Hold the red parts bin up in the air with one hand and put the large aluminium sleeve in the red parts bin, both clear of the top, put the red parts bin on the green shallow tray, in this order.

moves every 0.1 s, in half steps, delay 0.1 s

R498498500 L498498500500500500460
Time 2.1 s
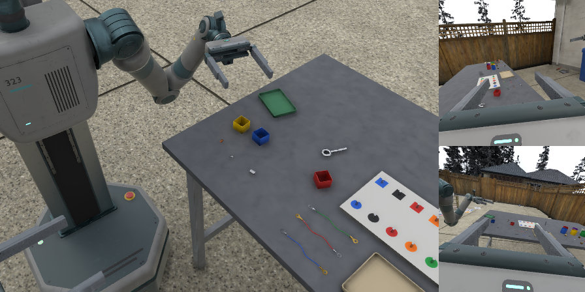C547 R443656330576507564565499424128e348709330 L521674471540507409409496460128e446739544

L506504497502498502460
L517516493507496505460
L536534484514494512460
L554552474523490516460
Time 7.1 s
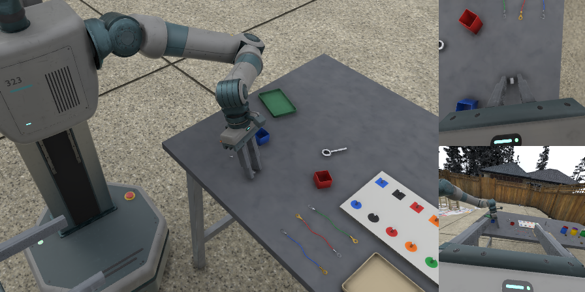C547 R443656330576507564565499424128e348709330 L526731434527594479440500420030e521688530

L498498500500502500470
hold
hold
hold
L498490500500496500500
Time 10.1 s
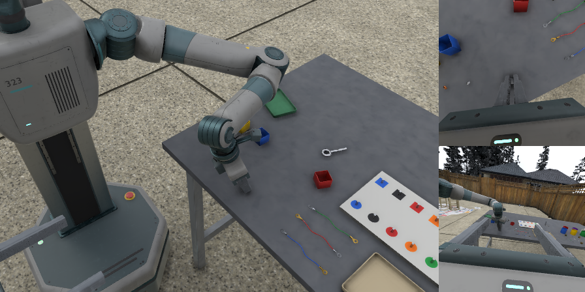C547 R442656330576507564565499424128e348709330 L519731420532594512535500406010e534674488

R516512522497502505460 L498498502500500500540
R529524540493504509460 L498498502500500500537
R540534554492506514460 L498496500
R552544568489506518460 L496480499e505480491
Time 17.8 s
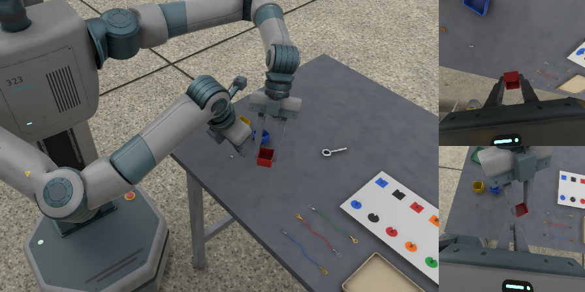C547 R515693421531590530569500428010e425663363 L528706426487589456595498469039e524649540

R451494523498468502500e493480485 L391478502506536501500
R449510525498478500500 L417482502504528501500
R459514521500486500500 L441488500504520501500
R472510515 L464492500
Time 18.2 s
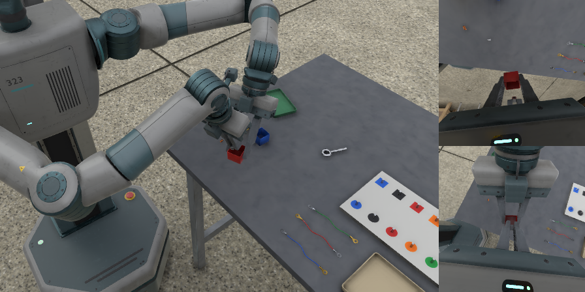C547 R509690424524591534582500442010e424659361 L510703427479590463586499450039e526650536

R485506509 L482496499500506500500
hold
L496498501
hold
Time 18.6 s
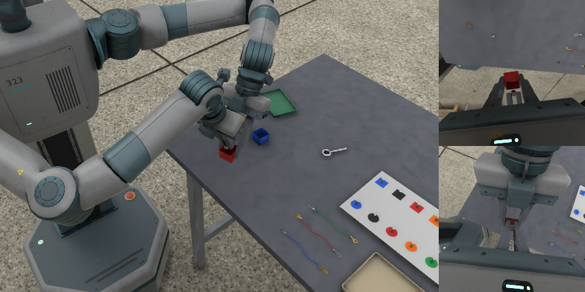C547 R506691426523591535583500445010e423660360 L506702427477591465584500445039e526650535

hold
hold
R498508502
R499518504
R499526506
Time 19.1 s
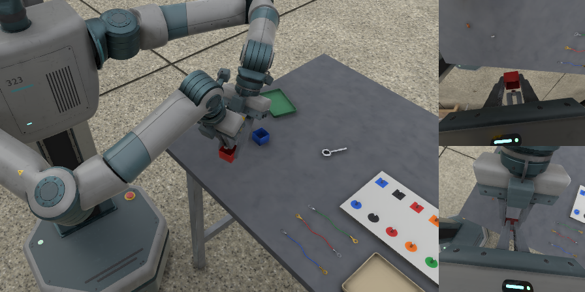C547 R506692426523591535583500445010e423661360 L506702427477590464584500445039e526650535

R499530506
R501530506498500500500
R501530506
R501528506
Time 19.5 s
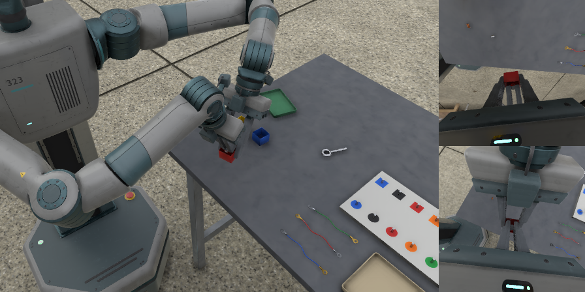C547 R506697427523591535583500445010e423663360 L506702427477590464584500445039e526650535

R501526506
R499518504
hold
hold
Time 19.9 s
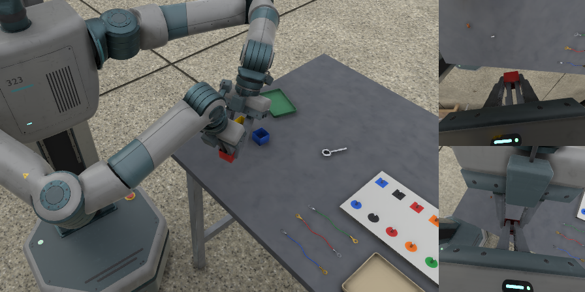C547 R507701428523591534583500445010e423666361 L506702427477590464584500445039e526650535

hold
hold
R498498500500500500510
R498498500500500500504
hold
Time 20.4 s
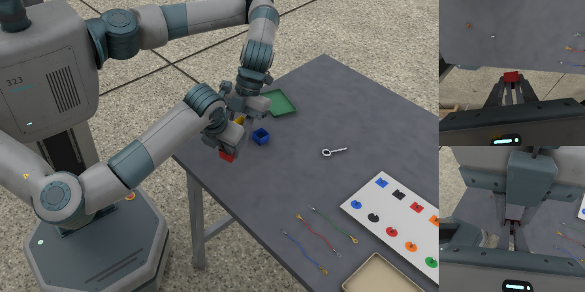C547 R507702428523591534583500445015e423666361 L506702427477590464584500445039e526650535

hold
R496490499
R495474497
R493456493
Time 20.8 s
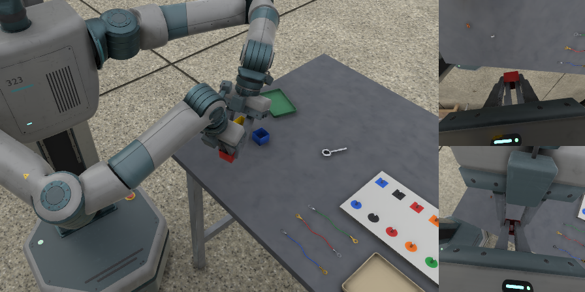C547 R507701428522591535583500445014e423666361 L506702427477590464584500445039e526650535

R490442490
R481440483
R466442477
R442452469 L501498508500496500500
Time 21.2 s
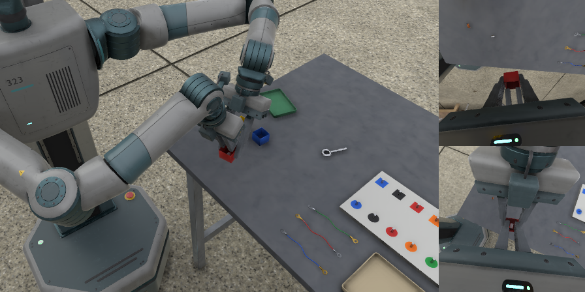C547 R505693426523591534583500445014e423661360 L506702427477590464584500445039e526650535

R416462462e457504440 L508500523500492500500
R401470456e445514430 L521504551498482500500
R401476456 L536510581498472498500
R417482464 L549514607496462499500
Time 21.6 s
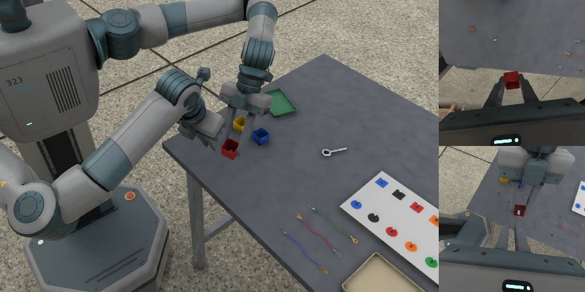C547 R493687420523591534583499445014e417660351 L508703431478590463587500450039e524649539

R437486474 L556514624496458499500e395456636
R457492485 L559516632496454501500
R476496492 L561516634496454501500
L561518634496454501500
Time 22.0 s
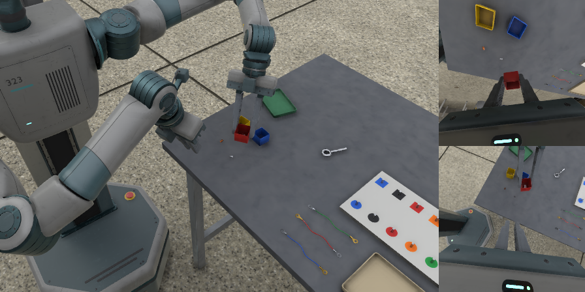C547 R483685416523591534583500445014e410661344 L518705451488589456596499471039e509642560

L564516635496454499500e383466589
L562516637496454499500
L562516637496452499500
L562520637496452499500
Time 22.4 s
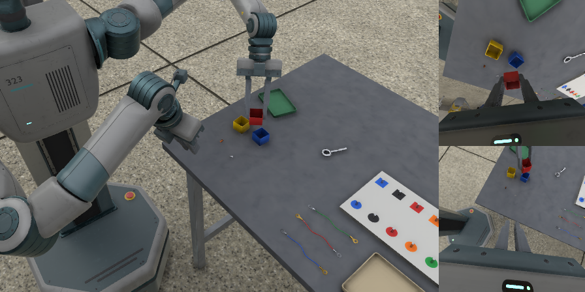C547 R483685416523591534583500445014e409661343 L529708472499588452600499496039e490636576

L562522636496454499500e408492546
L562528636496454499500e421500536
L561534634496454499500e432508530
L556536626498458498500e443506524
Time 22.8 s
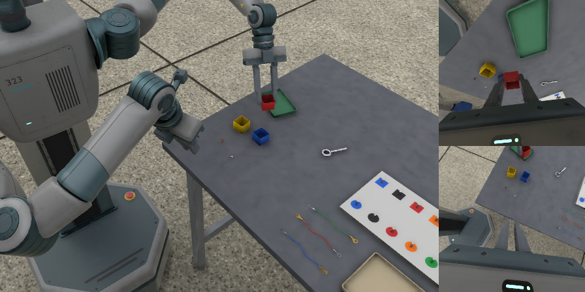C547 R483685416523591534583500445014e410661343 L539713493512586451598499522039e475634585

L549534611498462498500
L538530591498470500500
L528522566498478500500
L518514544500486500500
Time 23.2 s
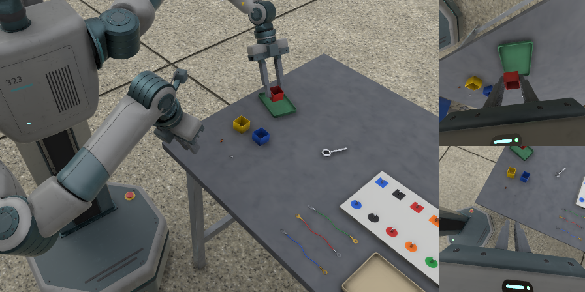C547 R483685416523591534583500445014e410661343 L548718511521585453591500541039e466635588

hold
hold
hold
hold
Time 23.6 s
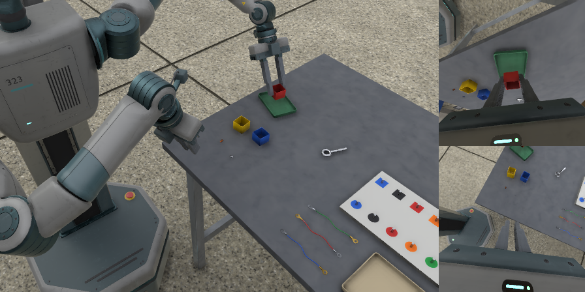C547 R483685416523591534583500445014e410661343 L549720515523586454589500545039e465635589

L500512498500498498500
L502528498498498498500e512522498
L502540498
L502542498
L502534498
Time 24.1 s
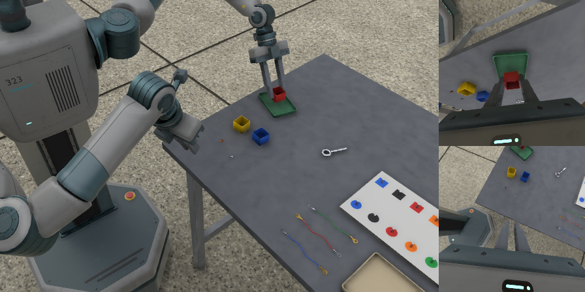C547 R483685416523591534583500445014e410661343 L550724514524585453589500546039e466637589

L500526498
hold
L498506500
hold
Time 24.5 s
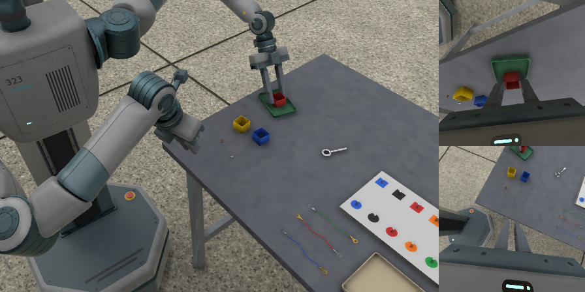C547 R483685416523591534583500445014e410661343 L550729514524585453589500546039e468638588

hold
R498498500500500500526 L496500501500500500514
hold
hold
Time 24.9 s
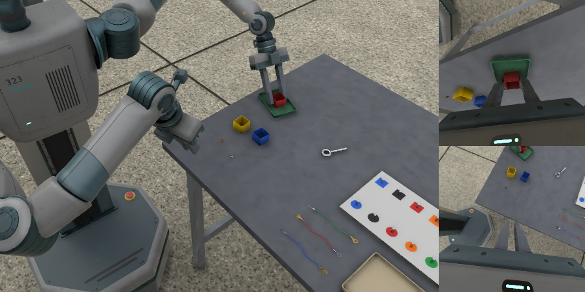C547 R483685416523591534583500445023e410661343 L550729514524585453589500546053e468638588

hold
L496494503
L495480507
L490464514
R496498501 L486442523e467492510
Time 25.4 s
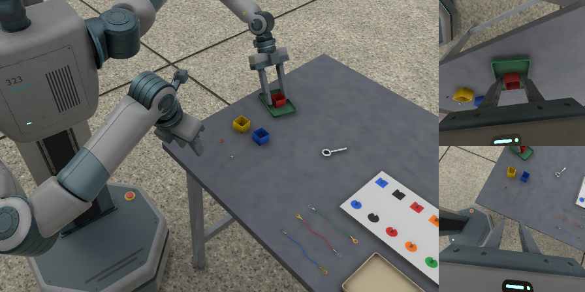C547 R483685416522591534583500445040e410661343 L550729514525585453589500546053e467638588

L481426530
L478406536
L477392541e443472512
L476388539e447472509
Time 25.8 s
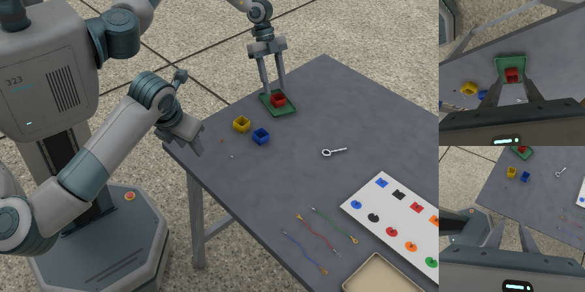C547 R483685416523591534583500445040e410661343 L548718519525585453589500546053e460635590

L477396534e453478508
L482418527
L487442520
L492466512
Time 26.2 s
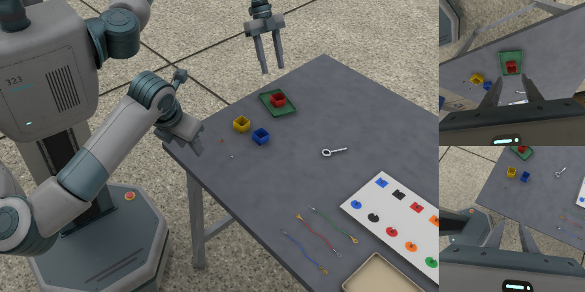C547 R483685416523591534583500445040e410661343 L545702524525585453589499546053e452631592

hold
L496492501
hold
hold
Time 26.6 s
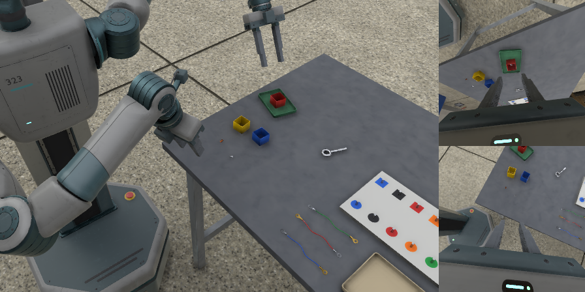C547 R483685416522591534583500445040e410661343 L544698526525585453589500546053e450630592

hold
hold
hold
hold
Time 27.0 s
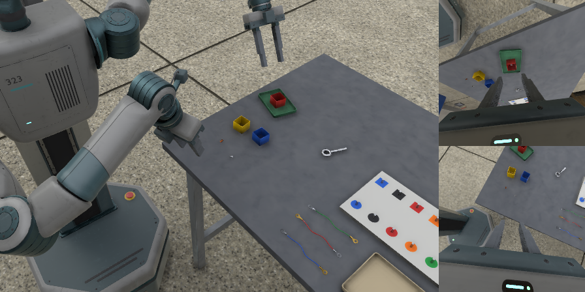C547 R483685416523591534583500445040e410661343 L544698526524585453589500546053e450630592

hold
hold
hold
hold
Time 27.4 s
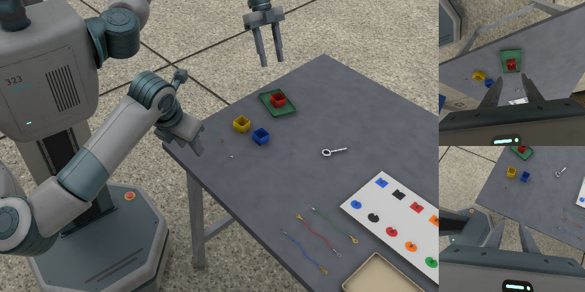C547 R483685416523591534583500445040e410661343 L544698526524585453589500546053e450630592

done
